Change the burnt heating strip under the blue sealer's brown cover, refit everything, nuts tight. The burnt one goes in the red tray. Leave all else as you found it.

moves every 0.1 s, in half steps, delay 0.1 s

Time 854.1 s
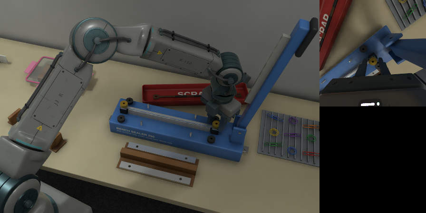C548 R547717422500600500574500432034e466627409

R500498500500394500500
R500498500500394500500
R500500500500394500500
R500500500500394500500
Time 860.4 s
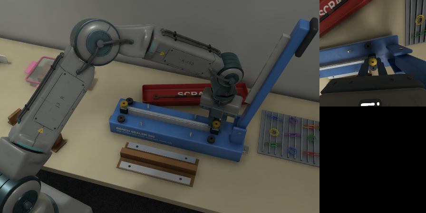C548 R548717422500600500589500454024e467625407

R498498499500582500500
R500498500500542500500
hold
hold
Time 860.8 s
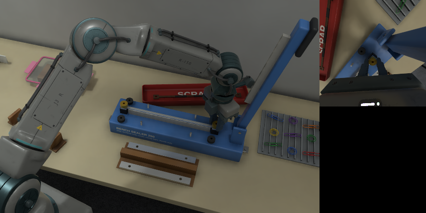C548 R548717422500600500550500413024e465628411

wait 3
R501496498
hold
hold
R501496498500500500510
hold
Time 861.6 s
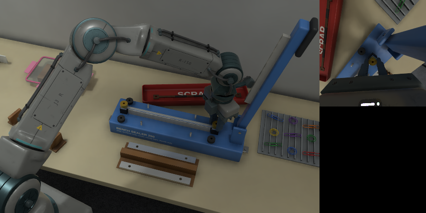C548 R548717422500600500550500413024e465628411

hold
hold
R497502501500476500500
R498502499500436500500
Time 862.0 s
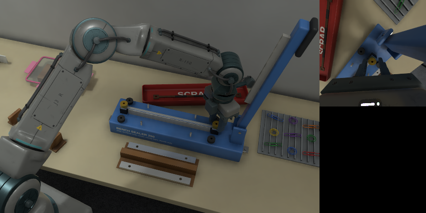C548 R548717421500600500551500414034e465628411

R501500498500406500500
R500498500500394500500
R499498502500392500500
R500500500498394499500
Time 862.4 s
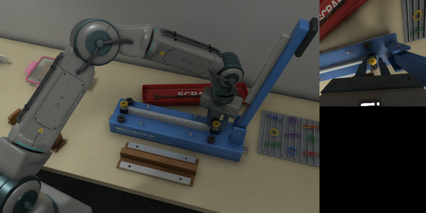C548 R548717421500600500594500465034e467625406

R502500501498394499500
R500500500500394500500
R500498500499394502500
R500498500500394500500
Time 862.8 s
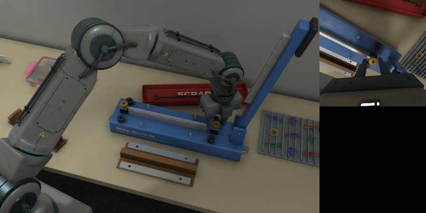C548 R548717421500600500591500541034e470621400

R500500500500394500500
R498500499498394499500
R500500500498394499500
R500500500497394501500
